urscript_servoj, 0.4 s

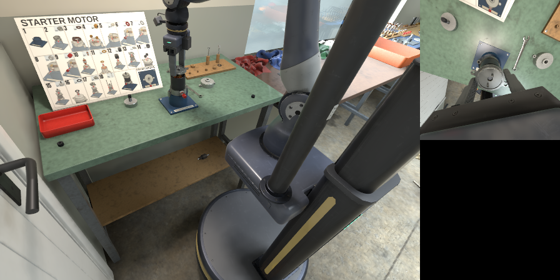R joints -29 27 84 0 69 -11, 447 213 1003, 0 0 -100, 65 -76 0, 62. Torso joints 481. Base. Camera -227 519 1353, 59 -43 -69, -51 -85 9
servoj([-0.5032, 0.4691, 1.4673, -0.0017, 1.2040, -0.1972])
rq_move(112)
set_torso([0.481])
set_base([0.000, 0.000, 0.0000])

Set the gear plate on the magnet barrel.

servoj([-0.5033, 0.4866, 1.4896, -0.0017, 1.1640, -0.1971])
rq_move(125)
